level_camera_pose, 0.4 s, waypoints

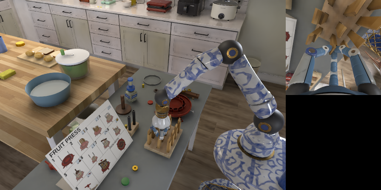R 81 803 702, 0 100 1, 88 1 -47, 4, tips 0 -12 146, 6 6 144, -6 6 144. Base. Camera 1703, -1 61 79, 100 1 0
R520701425500600501588501453004t500500500i500500500m500500500 B500500500

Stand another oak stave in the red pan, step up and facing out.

R520697425500600500588500453000t500514492i491490493m509489493
